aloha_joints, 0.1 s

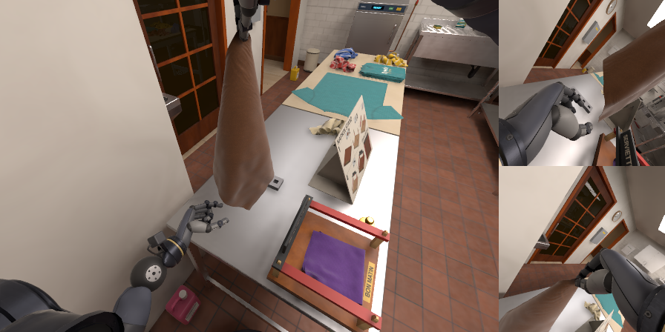R joints 114 10 -67 94 64 -80 58, 504 125 622, 37 22 -90, 78 46 43, 0, tips 14 41 125, 17 51 126, 6 45 62, -10 43 56, -22 42 51. L joints -33 4 7 129 56 -26 34, 418 177 186, 58 -79 -21, -81 -59 0, 23, tips 15 -20 124, 15 -73 125, 6 -43 74, -10 -40 67, -21 -39 59. Torso joints 801. Base. Head 14 45. Camera 129 21 695, 69 17 -71, 24 -97 0
[-0.569, 0.069, 0.127, 2.257, 0.980, -0.445, 0.586, 0.24, 0.015, -0.020, 0.124, 0.015, -0.073, 0.125, 0.006, -0.043, 0.074, -0.010, -0.040, 0.067, -0.021, -0.039, 0.059, 1.997, 0.169, -1.172, 1.640, 1.116, -1.398, 1.009, 0.00, 0.014, 0.041, 0.125, 0.017, 0.051, 0.126, 0.006, 0.045, 0.062, -0.010, 0.043, 0.056, -0.022, 0.042, 0.051, 0.801, 0.000, 0.000, 0.000, 0.244, 0.784]

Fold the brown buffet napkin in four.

[-0.554, -0.069, 0.043, 2.251, 0.712, -0.398, 0.694, 0.24, 0.015, -0.020, 0.124, 0.014, -0.073, 0.125, 0.007, -0.043, 0.075, -0.010, -0.040, 0.067, -0.021, -0.039, 0.059, 1.996, 0.166, -1.174, 1.639, 1.113, -1.397, 1.010, 0.00, 0.016, 0.055, 0.120, 0.019, 0.038, 0.121, 0.006, 0.045, 0.063, -0.011, 0.044, 0.055, -0.021, 0.041, 0.051, 0.802, 0.000, 0.000, 0.000, 0.243, 0.784]
